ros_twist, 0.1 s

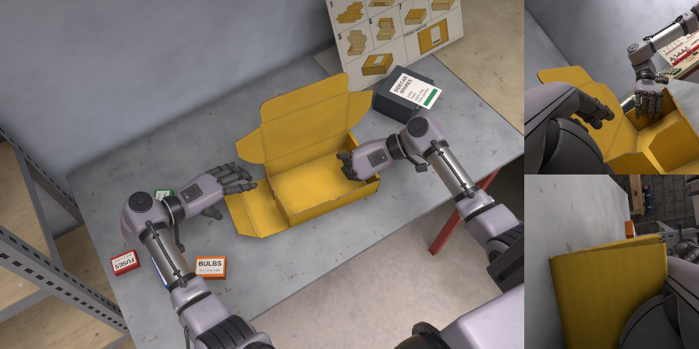R 546 -72 20, 61 32 -72, -33 93 14, 26, tips 15 -11 122, 20 34 109, 5 25 101, -9 17 92, -29 51 107. L 544 225 118, 8 -59 -80, -11 80 -59, 96, tips 15 12 123, 26 -105 125, 5 -106 125, -16 -107 122, -40 -102 103. Base. Camera 65 295 1028, 48 -15 -86, -42 -90 -8

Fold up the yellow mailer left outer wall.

right_twist: {linear: {x: 0.000, y: 0.000, z: 0.000}, angular: {x: 0.00, y: 0.00, z: 0.00}}
right_gripper: {position: 0.023}
right_thumb: {thumb_x: 0.000, thumb_y: 0.000, thumb_z: 0.000}
right_index: {index_x: 0.000, index_y: 0.000, index_z: 0.000}
right_middle: {middle_x: 0.000, middle_y: 0.000, middle_z: 0.000}
right_ring: {ring_x: 0.000, ring_y: 0.000, ring_z: 0.000}
right_little: {little_x: 0.000, little_y: 0.000, little_z: 0.000}
left_twist: {linear: {x: 0.002, y: -0.085, z: -0.122}, angular: {x: -0.21, y: -0.07, z: 0.01}}
left_gripper: {position: 0.096}
left_thumb: {thumb_x: 0.000, thumb_y: 0.000, thumb_z: 0.000}
left_index: {index_x: 0.000, index_y: 0.000, index_z: 0.000}
left_middle: {middle_x: 0.000, middle_y: 0.000, middle_z: 0.000}
left_ring: {ring_x: 0.000, ring_y: 0.000, ring_z: 0.000}
left_little: {little_x: 0.000, little_y: 0.000, little_z: 0.000}
cmd_vel: {linear: {x: 0.000, y: 0.000}, angular: {z: 0.00}}
